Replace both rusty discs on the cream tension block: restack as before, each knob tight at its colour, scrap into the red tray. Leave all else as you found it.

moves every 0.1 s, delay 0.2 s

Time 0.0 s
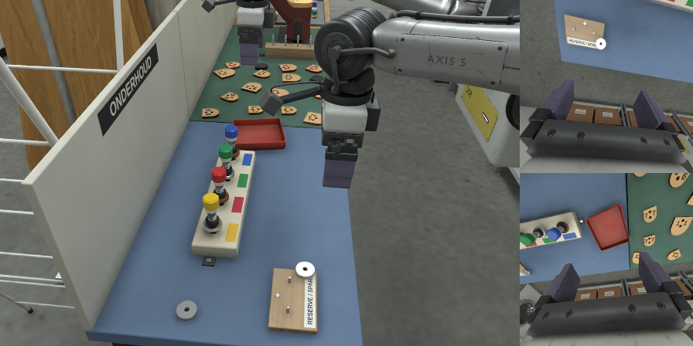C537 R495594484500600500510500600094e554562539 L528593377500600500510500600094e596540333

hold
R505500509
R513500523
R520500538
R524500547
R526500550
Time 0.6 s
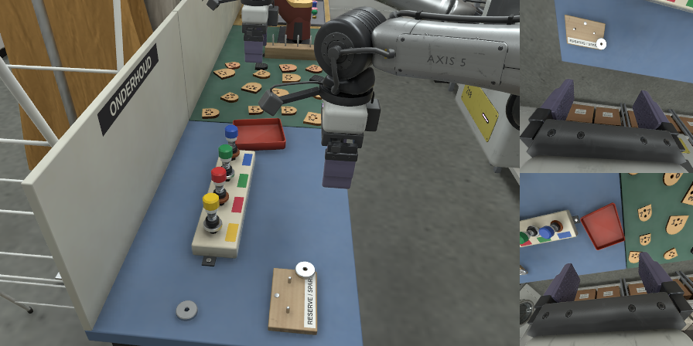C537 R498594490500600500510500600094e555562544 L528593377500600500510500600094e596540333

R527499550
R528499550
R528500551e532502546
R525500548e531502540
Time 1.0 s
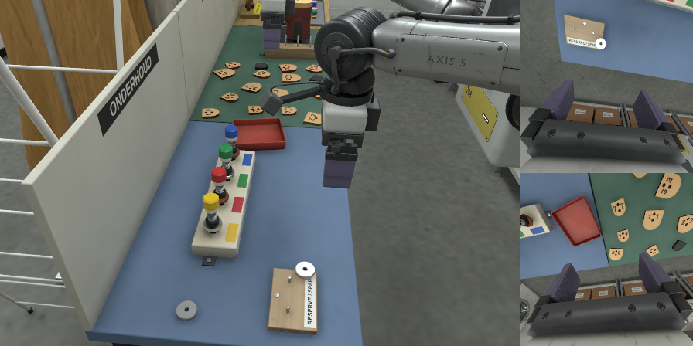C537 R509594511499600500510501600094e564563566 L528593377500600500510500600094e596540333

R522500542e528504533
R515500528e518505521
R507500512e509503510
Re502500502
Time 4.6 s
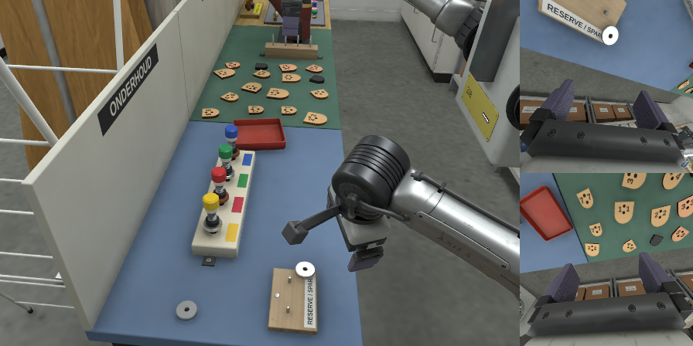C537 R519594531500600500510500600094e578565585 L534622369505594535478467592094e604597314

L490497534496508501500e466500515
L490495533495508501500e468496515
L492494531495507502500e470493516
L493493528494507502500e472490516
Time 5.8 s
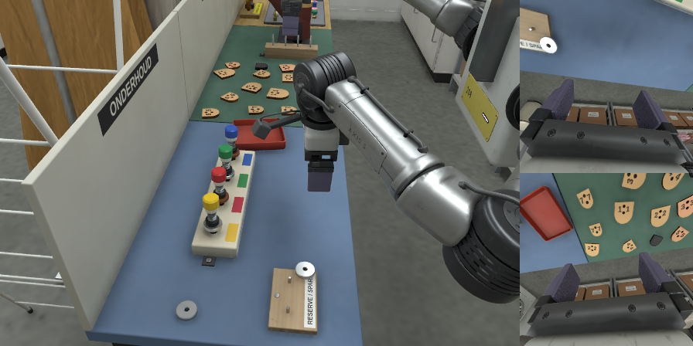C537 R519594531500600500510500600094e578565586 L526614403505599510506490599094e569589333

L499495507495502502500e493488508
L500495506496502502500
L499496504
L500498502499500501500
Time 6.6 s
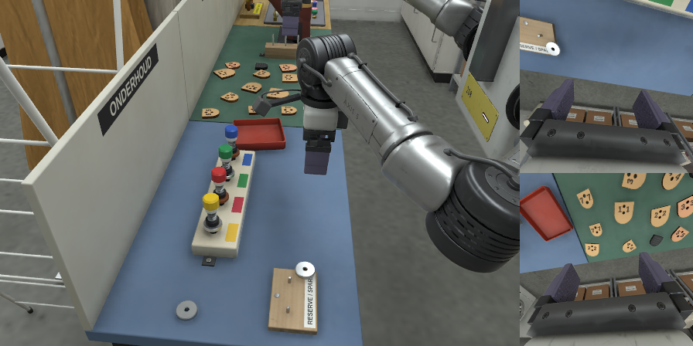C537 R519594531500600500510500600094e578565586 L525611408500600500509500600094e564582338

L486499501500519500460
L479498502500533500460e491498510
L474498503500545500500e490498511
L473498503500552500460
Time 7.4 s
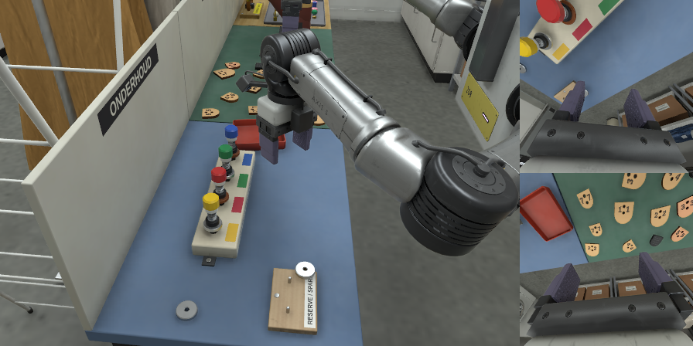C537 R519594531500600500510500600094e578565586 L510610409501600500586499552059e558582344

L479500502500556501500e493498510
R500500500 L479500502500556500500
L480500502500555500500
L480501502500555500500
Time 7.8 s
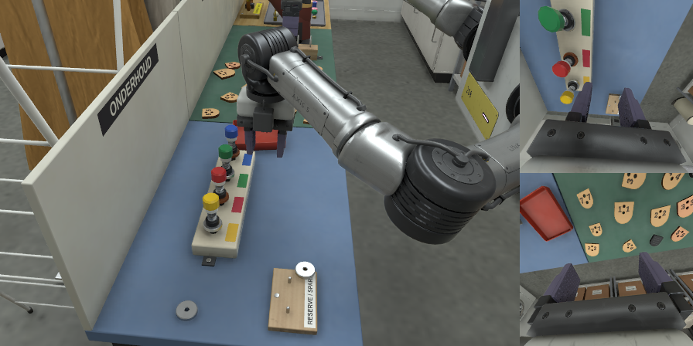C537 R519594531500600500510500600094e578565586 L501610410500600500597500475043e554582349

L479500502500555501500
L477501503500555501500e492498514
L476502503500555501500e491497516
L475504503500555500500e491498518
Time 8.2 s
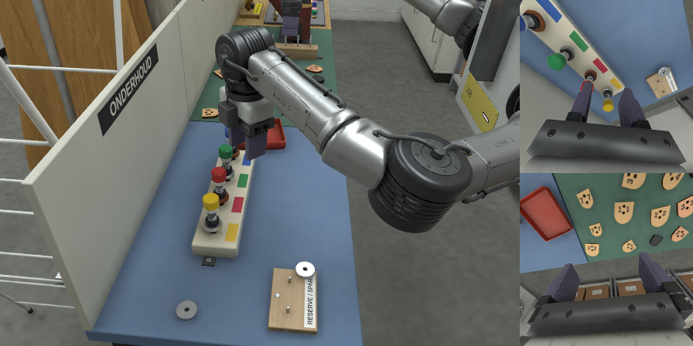C537 R519594531500600500510500600094e578565586 L493610411500600500550500413043e550584355

Re501497499 L475506503500551500500
L480508502500540500500
L487509501500527501500
L494508500500514501500
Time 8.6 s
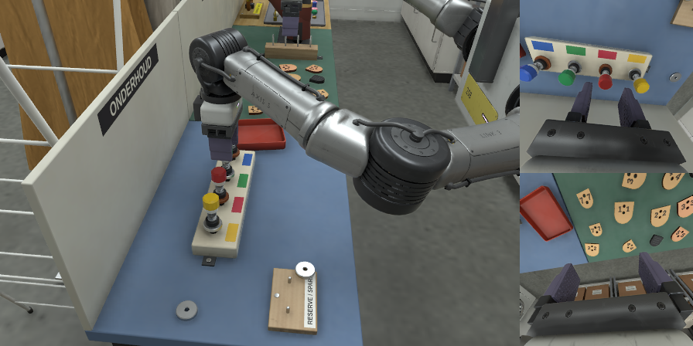C537 R519594531500600500510500600094e578564585 L481612412501600500473500404043e545583364

L498502500
hold
hold
L500500500
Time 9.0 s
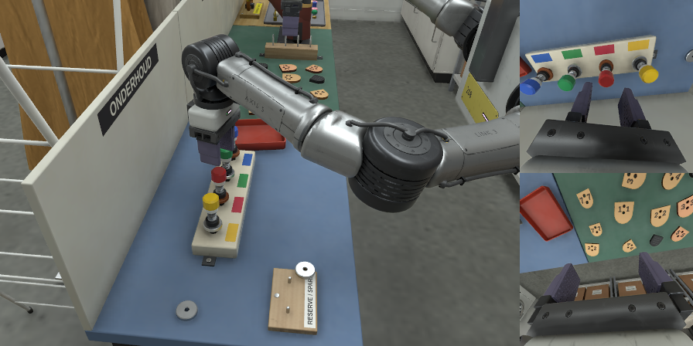C537 R519594531500600500510500600094e578564585 L480614412500600500461500408043e545584365

hold
hold
L500507500
L500515500
L500524500
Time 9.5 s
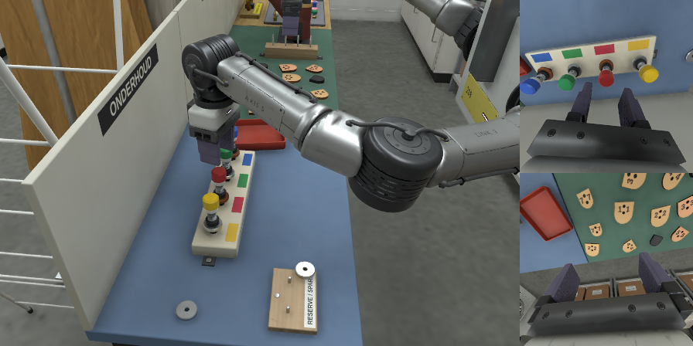C537 R519594531500600500510500600094e578564585 L480614412500600500461500408043e545584365

L500527500
L500524500
L500518501
L500510501
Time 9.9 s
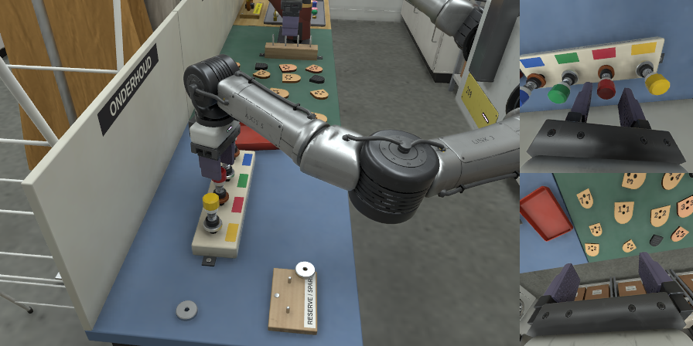C537 R519594531500600500510500600094e578564585 L480624412500600500461500408043e545588364

L499504500
hold
hold
hold
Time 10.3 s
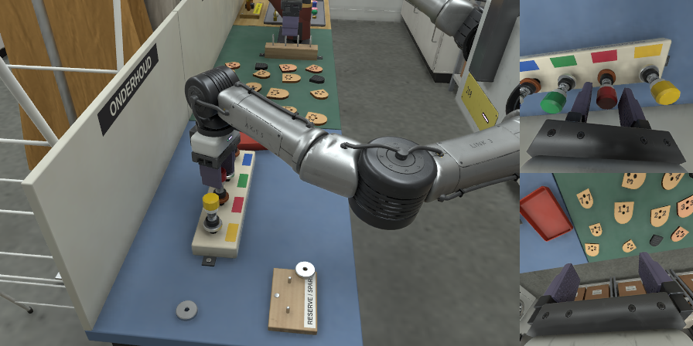C537 R519594531500600500510500600094e578564585 L480628412500600500461500408043e545591364

L501500500500500500460
L501500500500500500460
L500500500500500500460
hold
L500500500500500500464
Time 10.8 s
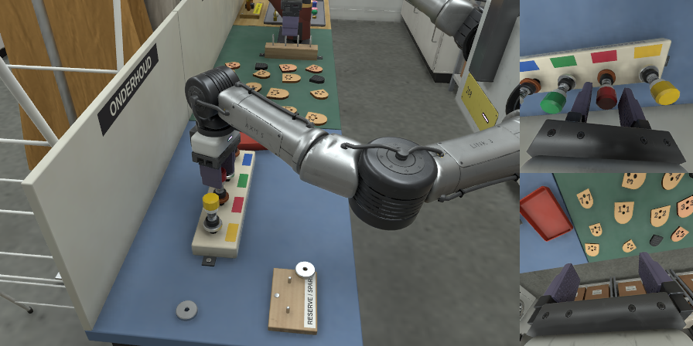C537 R519594531500600500510500600094e578564585 L480628412500600500461500408035e545591364

hold
hold
hold
L500500500500488500500
L500500500500466500500
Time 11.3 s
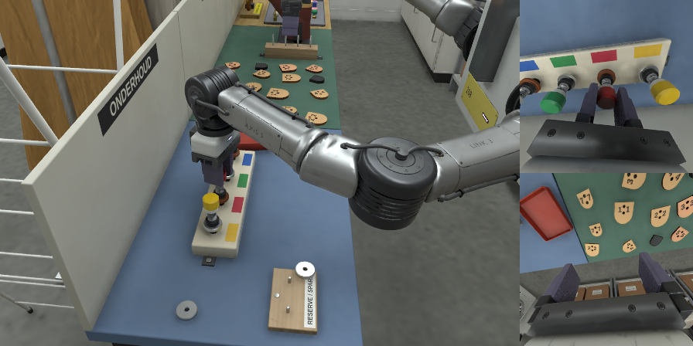C537 R519594531500600500510500600094e578564585 L480628412500600500461500408028e545591364

L500500500500449500500e499500501
L500500500500443500500
L500500501500443500500
L500500501500442500500e499499500
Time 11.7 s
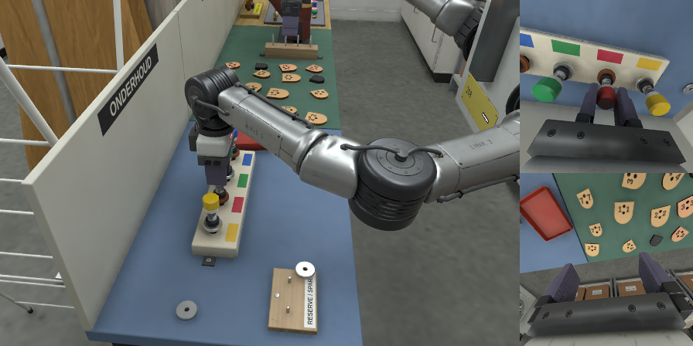C537 R519594531500600500510500600094e578564585 L480628412500600500502500400028e545591364

L500500501500443500500
L500500501500442500500
L500500501500442500500
L500500501500442500500e499499500
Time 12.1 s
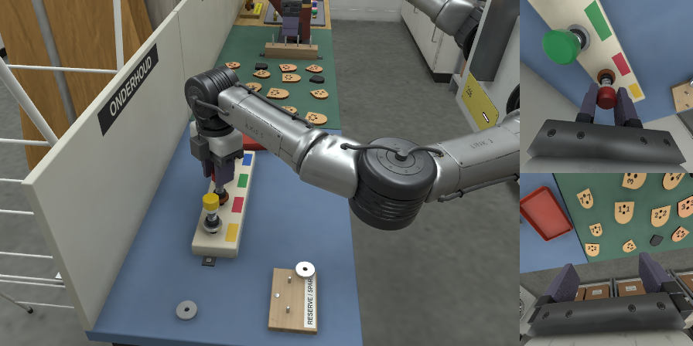C537 R519594531500600500510500600094e578564586 L480628412500600500575500433028e545591364

L500500501500443500500
L499500501500443500500
L499500501500443500500
L499500501500442500500e500499500
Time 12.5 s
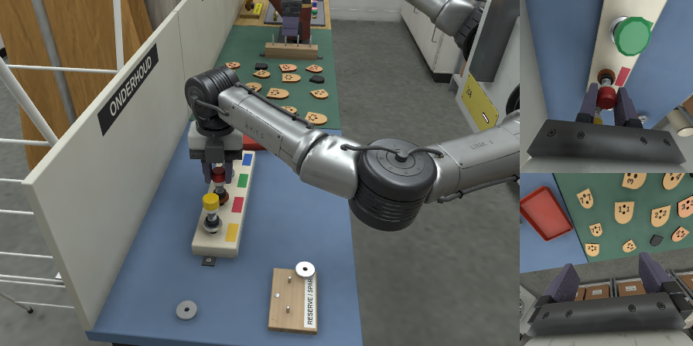C537 R519594531500600500510500600094e578564585 L480628412500600500599500510028e545592364

L499500501500442500500
L499500501500442500500
L499500501500443500500
L499500501500443500500e500499500
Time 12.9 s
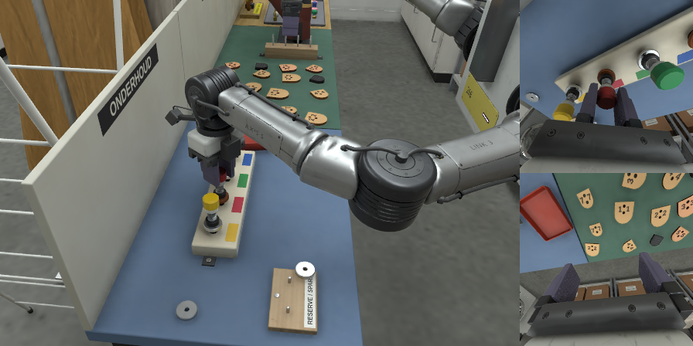C537 R519594531500600500510500600094e578564585 L480628412500600500560500580028e545592364

L499500501500443500500
L499500501500442500500
L499500500500442500500
L499500500500442500500
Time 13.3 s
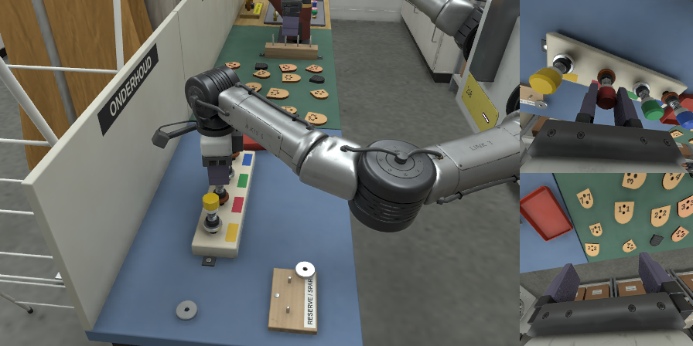C537 R519594531500600500510500600094e578564585 L480628412500600500472500596028e545593364

L499500500500443500500e500500500
L499500500500443500500
L499500500500442500500
L499500500500442500500
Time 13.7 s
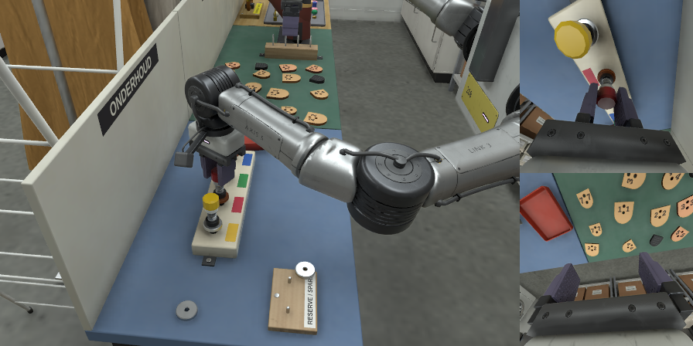C537 R519594531500600500510500600094e578564585 L480628412500600500415500553028e545593364

L499500500500443500500e499500501
L499500500500443500500
L500500500500455500500
L500500500500477500500
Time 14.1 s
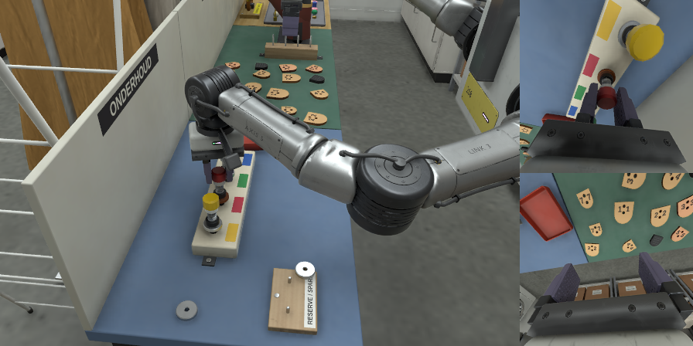C537 R519594531500600500510500600094e578565585 L480628412500600500407500463028e545594364

L500500500500493500500
hold
hold
L500501500500500500511
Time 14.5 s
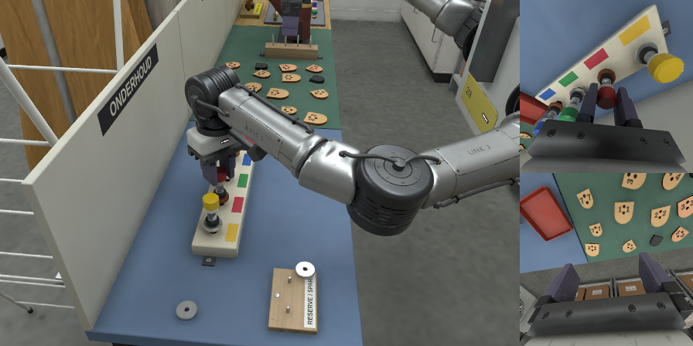C537 R519594531500600500510500600094e578564585 L480628412500600500423500437028e545595364

hold
hold
hold
hold
hold
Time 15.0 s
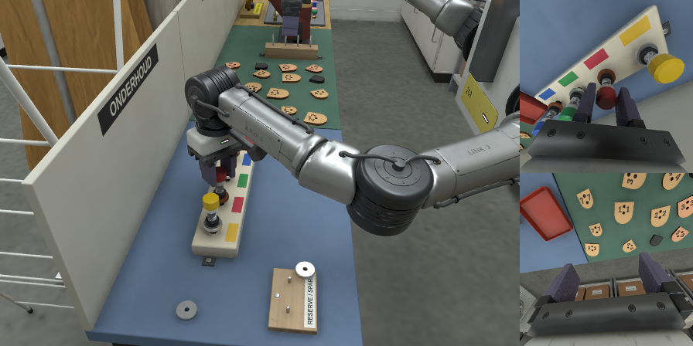C537 R519594531500600500510500600094e578565585 L480628412500600500423500436038e545595364

L500499500500513500500
L500499500500535500500e500497500
L500500500500551500500
L500500500500556500500
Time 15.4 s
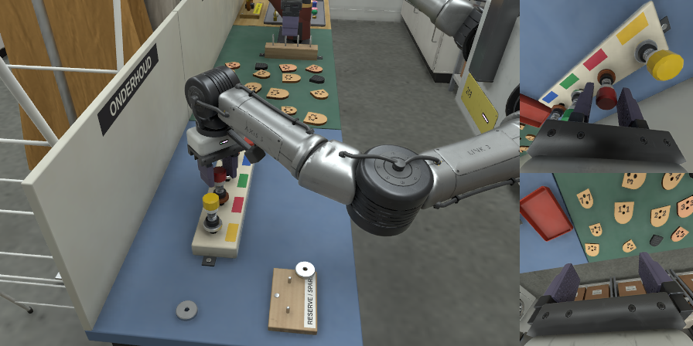C537 R519594531500600500510500600094e578565585 L480628412500600500415500447039e545595364

L500501500500557500500e500496499
L500499500500557500500
L499500500500558500500
L500499500500557500500
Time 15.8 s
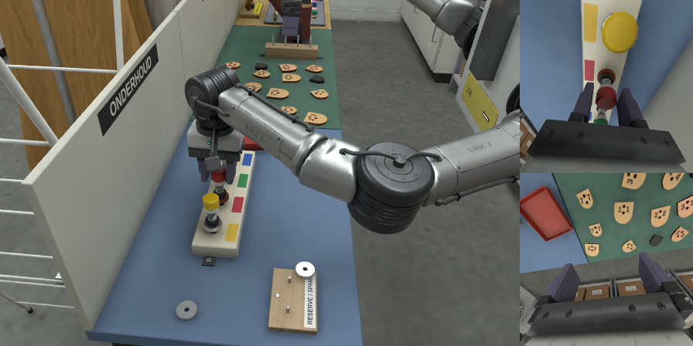C537 R519595531500600500510500600094e578565585 L480628412500600500406500534039e545593364

L500500500500557500500
L500500500500558500500e500498500
L500500500500558500500
L500500500500557500500
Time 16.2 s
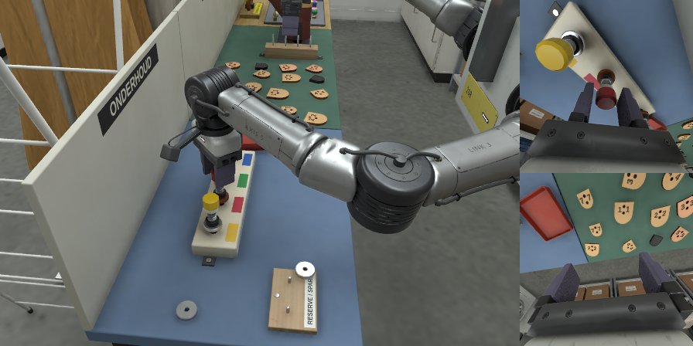C537 R519594531500600500510500600094e578564585 L480628412500600500452500588039e545593364

L500501500500557500500e500497499
L500500500500558500500
L500499500500558500500
L500500500500557500500
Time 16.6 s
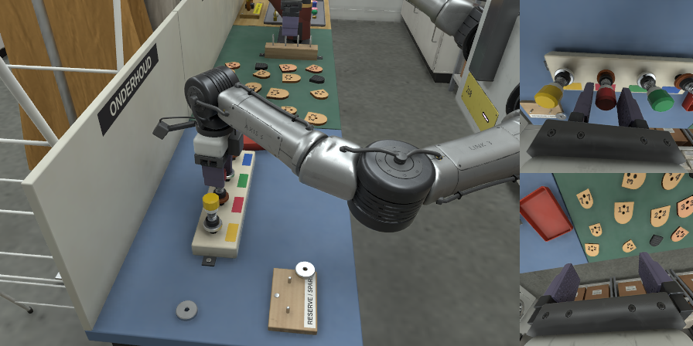C537 R519594531500600500510500600094e578564586 L480628412500600500533500595039e545592364

L500501501500557500500
L500500500500558500500e500497499
L500500500500558500500
L500500499500557500500
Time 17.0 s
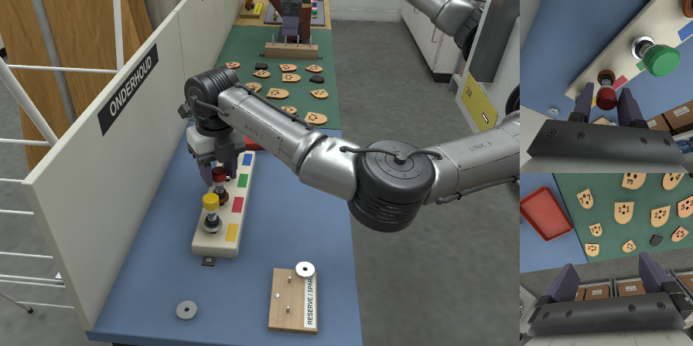C537 R519594531500600500510500600094e578564585 L480628412500600500592500540039e545592364

L500500500500557500500
L500500501500558500500e500498499
L500500501500558500500
L500500500500557500500
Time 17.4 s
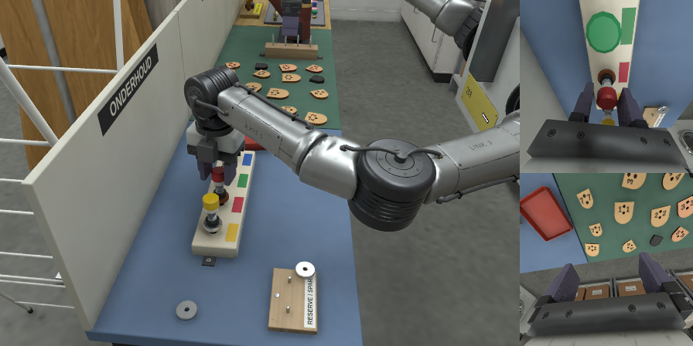C537 R519594531500600500510500600094e578564585 L480628412500600500591500459039e545592364

L500500500500557500500
L500500500500557500500e500497499
L500500500500557500500
L500500499500558500500
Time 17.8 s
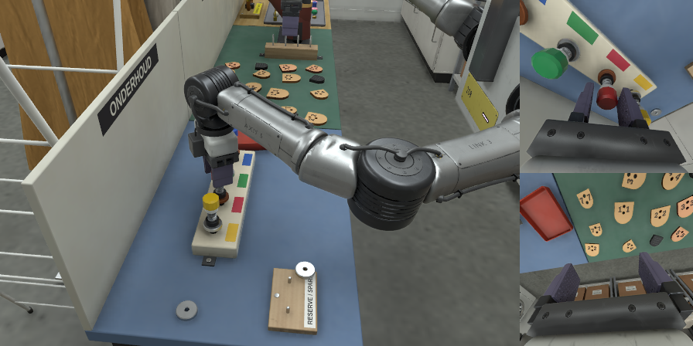C537 R519594531500600500510500600094e578564585 L480628412500600500531500405039e545592364

L500500500500545500500
L500500500501523500500
hold
L500500500500500500500
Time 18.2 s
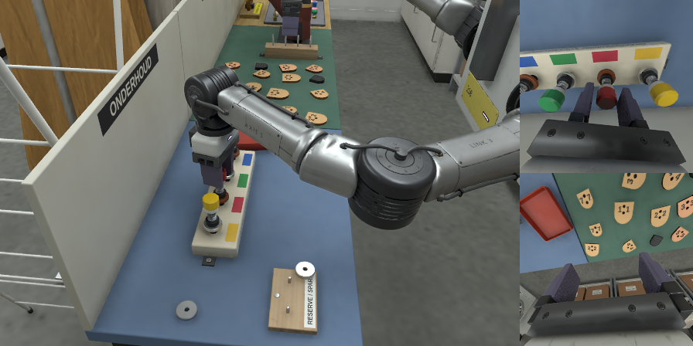C537 R519594531500600500510500600094e578564586 L480628412500600500463500407039e545591364

hold
L500500500500500500461
hold
hold
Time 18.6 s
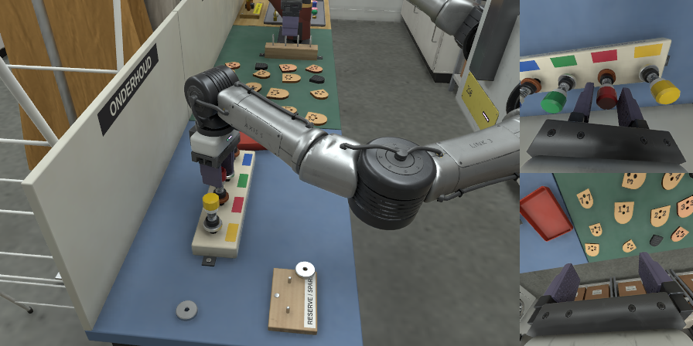C537 R519594531500600500510500600094e578564586 L480628412500600500461500408039e545591364

hold
hold
hold
hold
hold
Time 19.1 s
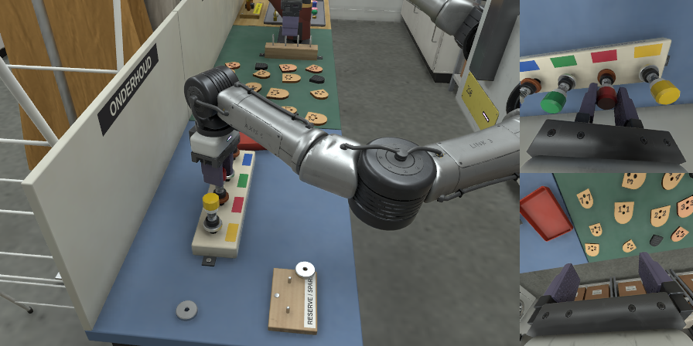C537 R519594531500600500510500600094e578564586 L480628412500600500461500408029e545591364

L500499500500495500500
L500497500500488500500
Re500500499 L500497500500475500500e500496500
L500496500500459500500
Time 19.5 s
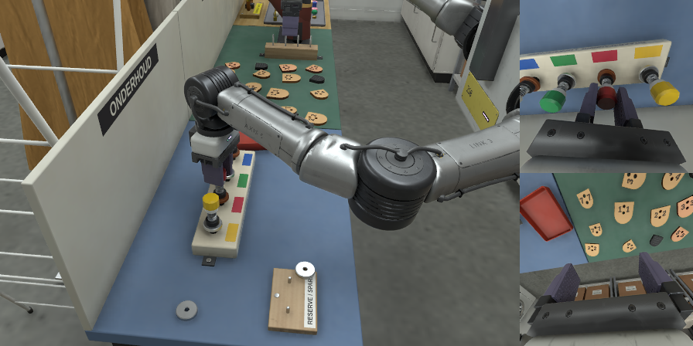C537 R519594531500600500510500600094e578564586 L480628412500600500465500406028e545591364

L500496500500448500500
L500496500500444500500
L500497501500444500500e499498501
Re499503500 L500497501500444500500
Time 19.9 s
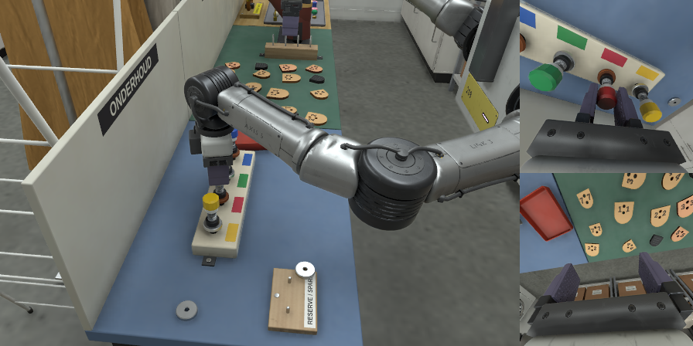C537 R519594531500600500510500600094e578564585 L480628412500600500525500403028e545591364

L500497501500444500500
L500497501500444500500e499499501
L500497501500444500500
L500497501500444499500
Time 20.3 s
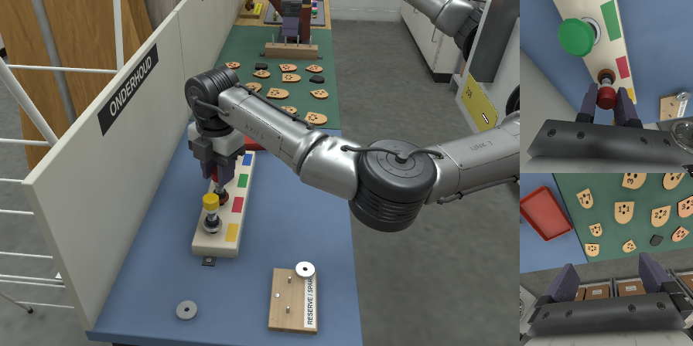C537 R519594531500600500510500600094e578565585 L480628412500600500587500451028e545592364

L500497501500444499500e499498501
L499497501500444499500
L499497501500444499500
L499497501500444500500
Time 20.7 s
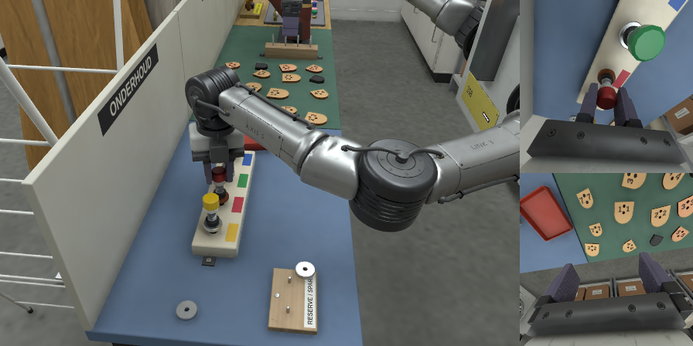C537 R519594531500600500510500600094e578564586 L480628412500600500596500529028e545592364

L499497501500444500500e499499501
L499497501500444499500
L499497501500444500500
L499497501500444500500e499498501
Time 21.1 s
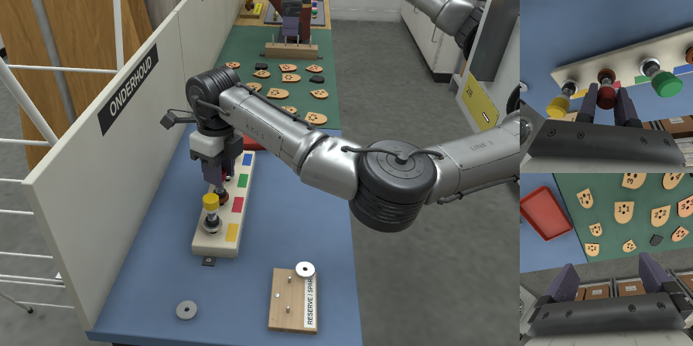C537 R519594531500600500510500600094e578565586 L480628412500600500545500589028e545592364

L499497501500444500500
L499497501500444500500
L499497500500444500500
L499497500500444500500e500498500
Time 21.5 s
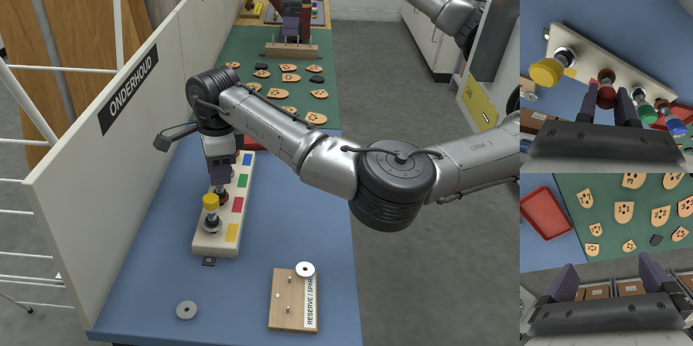C537 R519594531500600500510500600094e578565585 L480628412500600500457500590028e545593364

L499497500500444500500
L499497500500444500500
L499497500500444500500
L499497500500444500500e500498500
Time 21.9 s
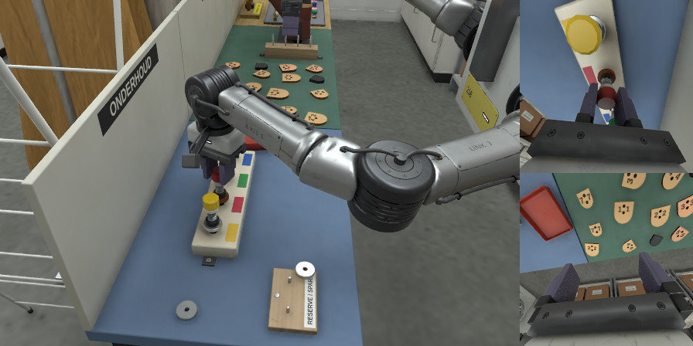C537 R519594531500600500510500600094e578565586 L480627412500600500409500541028e545593364

L499497500500444500500
L499497500500444500500
L500497500500456500500
L500497500500477500500
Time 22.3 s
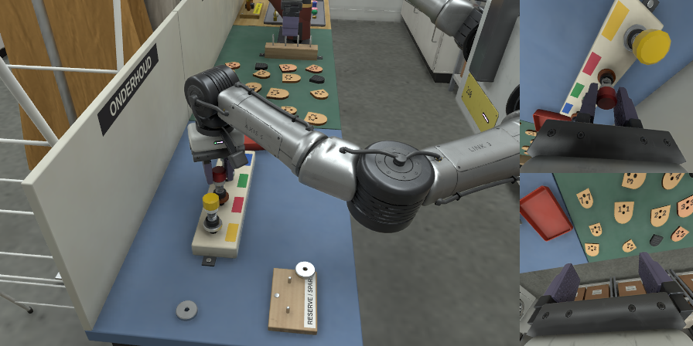C537 R519594531500600500510500600094e578565585 L480627412500600500412500453028e544594364

hold
hold
hold
L500497500500501500511
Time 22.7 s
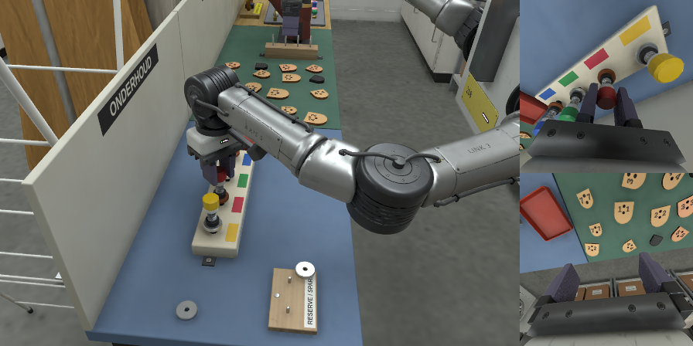C537 R519594531500600500510500600094e578565585 L480627412500600500423500436028e545594364

hold
hold
L500497500500500500500
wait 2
L500502500500504500500
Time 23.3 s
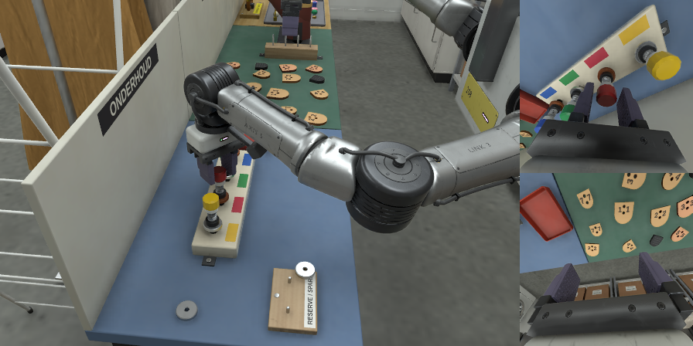C537 R519594531500600500510500600094e578565585 L480626412500600500423500437039e544594364

L500502500500512500500
L500502500500526500500
L500501500500542500500e500496499
L500501499500552500500
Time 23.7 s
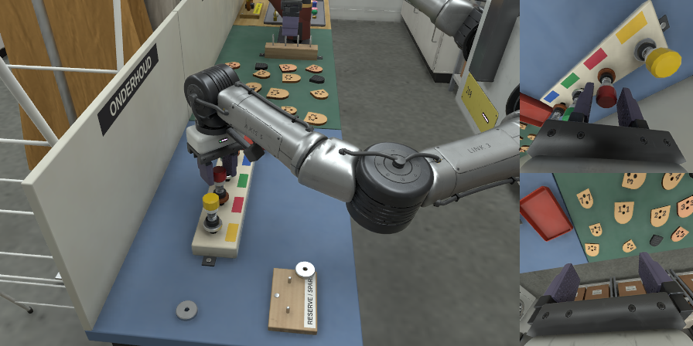C537 R519594531500600500510500600094e578565585 L480627412500600500416500446039e544594364

L500499499500555500500
L500499500500556500500
L500500501500556500500
L500501501500556500500e500497500
